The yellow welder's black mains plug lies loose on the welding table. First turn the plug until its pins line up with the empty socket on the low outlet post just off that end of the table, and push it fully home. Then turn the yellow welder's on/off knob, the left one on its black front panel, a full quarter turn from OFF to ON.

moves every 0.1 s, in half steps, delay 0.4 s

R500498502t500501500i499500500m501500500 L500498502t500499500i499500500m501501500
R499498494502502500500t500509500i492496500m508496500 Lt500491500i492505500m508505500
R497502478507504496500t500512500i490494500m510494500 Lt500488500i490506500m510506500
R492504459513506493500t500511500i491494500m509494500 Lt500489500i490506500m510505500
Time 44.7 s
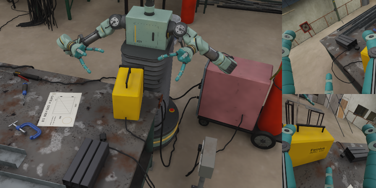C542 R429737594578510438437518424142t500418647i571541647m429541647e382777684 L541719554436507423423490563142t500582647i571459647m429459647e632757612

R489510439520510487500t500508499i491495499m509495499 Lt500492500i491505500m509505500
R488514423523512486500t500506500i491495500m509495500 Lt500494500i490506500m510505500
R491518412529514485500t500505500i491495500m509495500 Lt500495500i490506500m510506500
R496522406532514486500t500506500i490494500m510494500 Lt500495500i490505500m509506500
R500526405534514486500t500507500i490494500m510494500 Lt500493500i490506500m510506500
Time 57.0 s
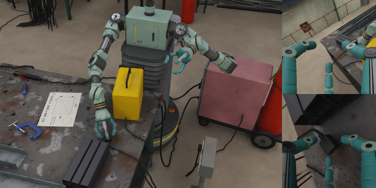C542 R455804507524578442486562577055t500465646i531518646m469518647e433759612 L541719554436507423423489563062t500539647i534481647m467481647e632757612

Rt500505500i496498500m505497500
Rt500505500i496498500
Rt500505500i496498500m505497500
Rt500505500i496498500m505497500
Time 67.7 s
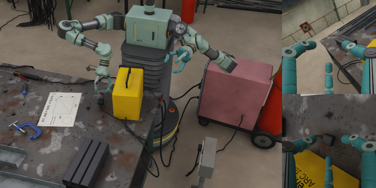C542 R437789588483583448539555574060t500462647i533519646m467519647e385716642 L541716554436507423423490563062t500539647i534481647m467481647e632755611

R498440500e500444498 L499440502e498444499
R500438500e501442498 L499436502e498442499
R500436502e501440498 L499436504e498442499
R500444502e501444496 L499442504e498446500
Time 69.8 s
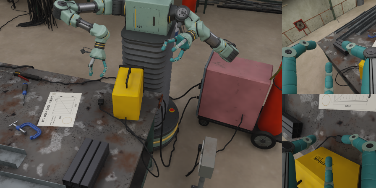C542 R430757588480583448538555574062t500461647i533519646m466519647e382686648 L534698548432516428426483566062t500539647i534481647m467481647e626732606

R427376557495486495500e469498637 L349574503530534480500
R434376567492482494500e473516638 L348572518528534479500
R440378574490480492500 L349570530525536476500
R448382582486476493500 L350566542521538474500
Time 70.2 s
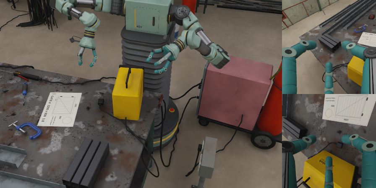C542 R416740591480584449536555576062t500461647i534519646m466519647e375679667 L514711541424532444436473571062t500539647i534481647m467481647e610735594

R457388586482474494500 L352564554518538473500e365480460
R467400584480474494500 L357562563515538470500e361476468
R475414578481476496500 L360562575512540466500
R482432564485480497500 L366560584510540463500
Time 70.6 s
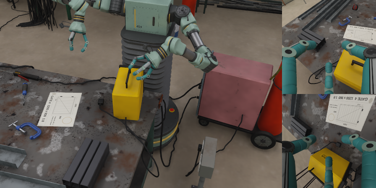C542 R405721601488582445531556577062t500461647i534519646m466519647e371680689 L490724543420548465446467578062t500539647i534481647m467481647e592734584

R489448550487484499500 L372562590507542459500
R495466532 L378564599502544456500
L385568604497546451500
L398576605489546445500e329436524
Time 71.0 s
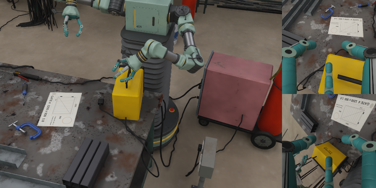C542 R399705613498577436523563574062t500461647i534519646m466519647e369689707 L466735552424563487458467585062t500539647i534481647m467481647e571731579

L411586601483546438500e325436542
L436606585474546434500e332446555
L460622565466542434500e349466565
L488630534461536441500
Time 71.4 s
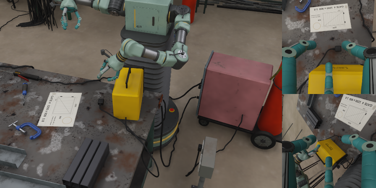C542 R398698619503573432518567572062t500461647i534519646m466519647e370694712 L447746567439579505472473592062t500539647i534481647m467481647e548722577

L505630511462528452500
L518614496467520465500
L520598491473514474500
L518572490481510482500
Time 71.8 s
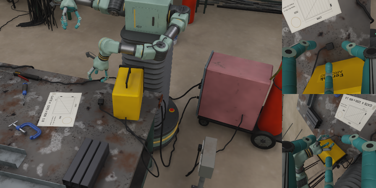C542 R397698619503573432518567572062t500461647i534519646m466519647e370694712 L435762582471595506490491599062t500539647i534481647m467481647e522714584

L513550495487506489500
L507528496
hold
hold
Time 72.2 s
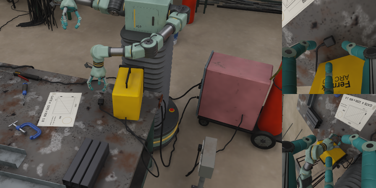C542 R398698619503573432518567572062t500461647i534519646m466519647e370693712 L437781582494599490503510599062t500539647i534481647m467481647e511716591

hold
hold
hold
L505498503
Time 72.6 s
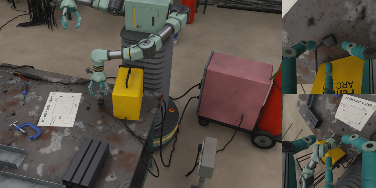C542 R398698619503573432518567572062t500461647i534519646m466519647e370693712 L438788581498599485507515599062t500539647i534481647m467481647e509718593

R505496503 L507498502
R507496502
L506496501
hold
L504496501
R502496501
hold
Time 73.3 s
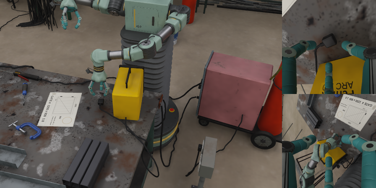C542 R398698619503573432518567572062t500461647i534519646m466519647e370693712 L438788581498599485506516599062t500539647i534481647m467481647e509718593

L502498501
L502506500500500498500
L502518500
L503532497501500498500
L503542495501500498500
L502548493501500498500
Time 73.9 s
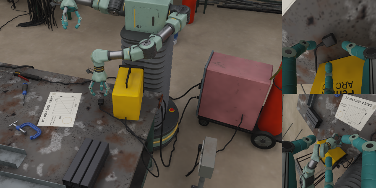C542 R398698619503573432518567572062t500461647i534519646m466519647e370693712 L439788580498599485506516599062t500539647i534481647m467481647e510718593

L502550493
L502546493
L503540495i499500500
L503532497500500500500t500494499i492505498m507505498
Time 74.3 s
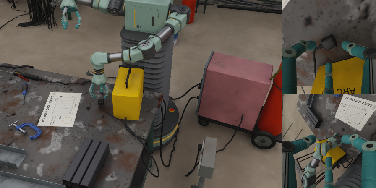C542 R398698619503573432518567572062t500461647i534519646m466519647e370693712 L439794580500599485507515599062t500539647i534481647m467481647e508721595

L503524497t500497500i498501500m502501500
Lt500492498i490506497m510506497
Lt500501501i502499501m498499501
hold
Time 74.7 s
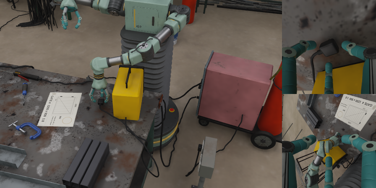C542 R398698619503573432518567572062t500461647i534519646m466519647e370693712 L439801579501599486507514599061t500539647i533481647m467481647e507725597

Lt500498501i499501502m501500502
Lt500495500i496502500
Lt500494500i495503500m504502500
Lt500494500i495503500m505503500
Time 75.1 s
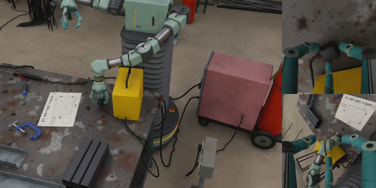C542 R398698619503573432518567572062t500461647i534519646m466519647e370693712 L439804578501599486507514599050t500534646i528484646m472484646e506727599

Lt500495500i495503500m505503500
Lt500494500i495503500m502501500
Lt500492497i489506496m511506496
Lt500476488i470517481m531518481
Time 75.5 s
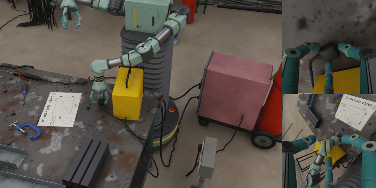C542 R398698619503573432518567572062t500461647i534519646m466519647e370693712 L439804578501599486507514599044t500530647i526485647m474484647e506727599

Lt500463476i456525461m545526461
Lt500468480i459522467m542524467
Lt500475485i463518474m538519473
L503488503t500477487i463516475
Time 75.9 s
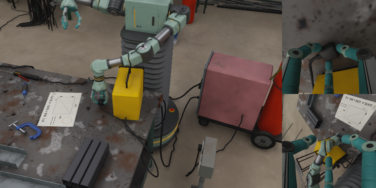C542 R398698619503573432518567572062t500461647i534519646m466519647e370693712 L439804578501599486507514599036t500524646i522488647m476486647e506727599

L503478503i463516474e498496500
L502460501e499484494
L504448501e502476489
L504440501e501468487
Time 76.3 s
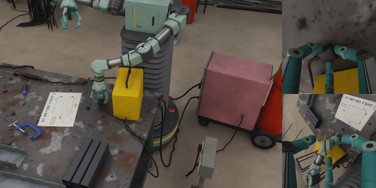C542 R398698619503573432518567572062t500461647i534519646m466519647e370693712 L439804578501599486507514599031t500520644i522490645m477488645e506727599

L505442503t500473484i459518468m543520467
L503458503t500470481i456520463m546522462
Lt500467478i453522457m548523456
L502488501
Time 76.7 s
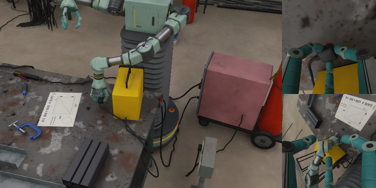C542 R398698619503573432518567572062t500461647i534519646m466519647e370693712 L439799578501599486507514599031t500520644i522490645m476488645e507726597

L502494501
Li453522456m548523455
hold
L503492503502498500500
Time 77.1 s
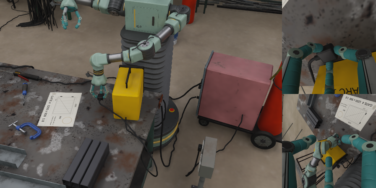C542 R398698619503573432518567572062t500461647i534519646m466519647e370693712 L439793578501599486507514599030t500519644i521490645m477488645e508721595

L502472501511490502500
L504446501521480503500t500469479m549523454
L504414501536468506500
L506390501547458509500i452521455
L506376509560450508500
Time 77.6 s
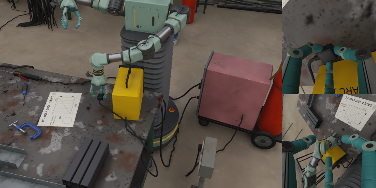C542 R398698619503573432518567572062t500461647i534519646m466519647e370693712 L439792578501599486506514599030t500519644i521489645m477488645e508721595

L508372515565444507500t500470480
L508374525571444504500
L510380533574444501500
L511388538578446498500t500471481i451520454m549525452
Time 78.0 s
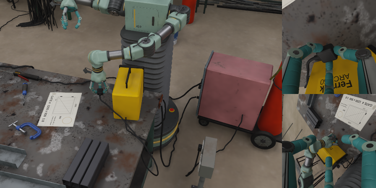C542 R398698619503573432518567572062t500461647i534519646m466519647e370693712 L439780578499600505489495599030t500519643i521489645m477487645e508716594

L512396542579448495500i451519456m548525453
L515400544581450493500
L518404543582454491500
L523408538584458488500t500472482i448515455m544529454
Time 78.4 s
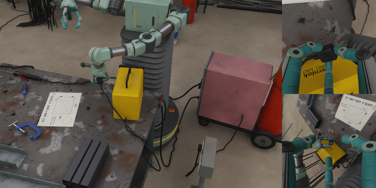C542 R398698619503573432518567572062t500461647i534519646m466519647e370693712 L439759583489589544459456580030t500518643i523491645m479485645e508707593

L529410534587464487500t500476484i445509453m539535455
L535410527589470487500t501483489i447491463m526543461
L540410519589474487500t501486491i459483478m522545466
L547410509591480486500t501486491i464480484m522547463
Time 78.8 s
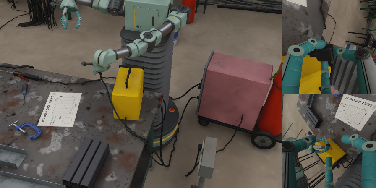C542 R398698619503573432518567572062t500461647i534519646m466519647e370693712 L440746589478568570442433547028t500513641i526503643m491476641e508706592

L555410499591486486500t501486489m522548459e550576484
L564410485594492488500t502485488m522549457e542574488
L573412470594498490500t502484487m521550458e540576497
L584414455595506492500t502484487i463479483m520550459
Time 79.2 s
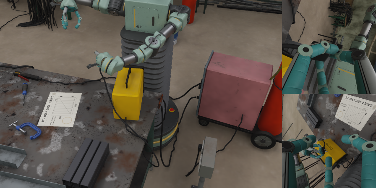C542 R398698619503573432518567572062t500461647i534519646m466519647e370693712 L444731593468532589433426502020t500506639i511517631m498473640e514711589

L595416442596512496500t502484487m520550460
L606422429592518499500t502483486
L616428419589522503500t502483486m520551459
L625436411584528507500t502483485
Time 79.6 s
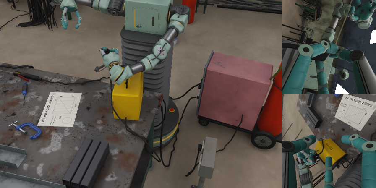C542 R398698619503573432518567572062t500461647i534519646m466519647e370693712 L453716589464488593429439465020t500506639i511517632m498473639e523723586

L630444405579532512500t503483485m520551460
L633454402572534516500t503483485
L635464402566536519500t503483485
L637474401561536522500t503483485
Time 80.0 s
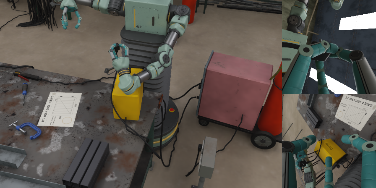C542 R398698619503573432518567572062t500461647i534519646m466519647e370693712 L469703577472446579424462447020t500506640i511517633m498473639e529733586

L639484403556538528500t503482485
L642494404551538531500t503482485
L642502406545538534500t503482484
L645510410540538538500t503482484
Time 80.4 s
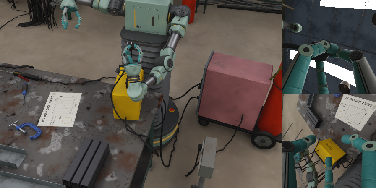C542 R398698619503573432518567572062t500461647i534519646m466519647e370694712 L489696561490418556417475449020t500506639i511517633m498473639e533739587

L646518414536538541500t503482483
L645530418531538544500t503482483
L644538424528536547500t503482483
L646548430522534550500t503482483
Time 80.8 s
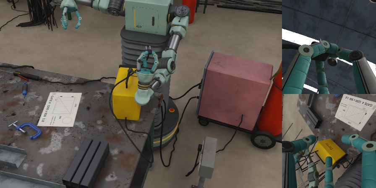C542 R398698619503573432518567572062t500461647i534519646m466519647e370694712 L514695543517406530412472461020t500506640i511517633m497473640e538743588

L645558436519532555500t504482483
L645568445514530558500t504482483
L643576453511528561500t504482483m519552461
L641586462505524565500t504482483
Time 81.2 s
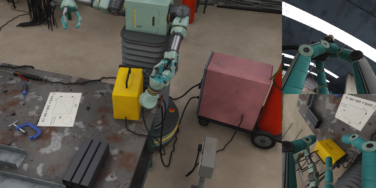C542 R398698619503573432518567572062t500461647i534519646m466519647e370694712 L534700531540409512414458471020t500506639i511517633m498473640e541745588

L637596471501522566500t504482483i462479482
L630606483496518569500t504482483
L624612495492514570500t504481483e539526509
L613618508488510571500t504481482m520552460
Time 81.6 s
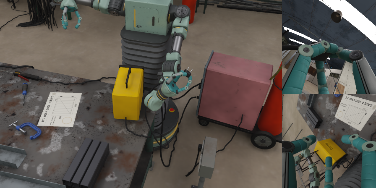C542 R398698619503573432518567572062t500461647i534519646m466519647e370694712 L557711522567426497427435480020t500506639i511517633m497473640e545748588

L601616517486504569500t504481482
L582608524486500561500t504481482i462479481m519552461
L566594525484498553500t504481482
L549576523487496542500t504481482
